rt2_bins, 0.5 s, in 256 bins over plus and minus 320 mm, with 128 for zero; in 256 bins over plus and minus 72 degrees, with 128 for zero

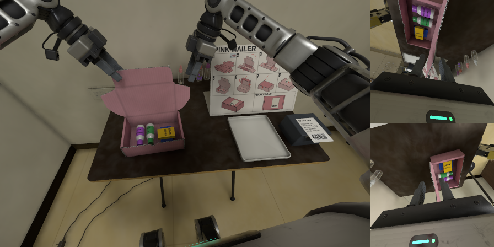R 553 -128 236, -1 34 -94, -100 4 2, 36. L 563 106 265, -5 -49 -87, 100 -4 -3, 36. Base. Head -12 50. Camera 115 -16 509, 63 -13 -77, -21 -98 0

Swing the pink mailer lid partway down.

0 128 128 128 128 128 128 172 128 127 127 128 128 128 171 128 128 128 128 128
